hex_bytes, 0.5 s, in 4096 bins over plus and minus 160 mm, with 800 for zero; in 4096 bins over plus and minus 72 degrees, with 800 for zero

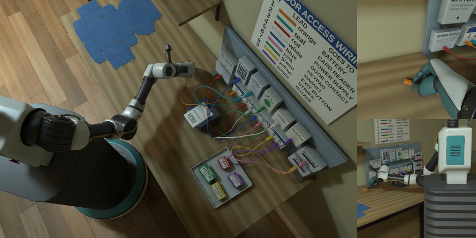R -8 1192 754, 2 82 58, 100 0 -4, 0, tips 16 41 122, 16 55 124, 7 44 68, -10 41 60, -21 40 54. Base. Camera 1216, -4 93 36, 100 5 0

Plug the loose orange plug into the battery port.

82E7FA739800800800FFF7FA7DD81F80481D81F7F480184E8017F484E7FA7ED844800800800
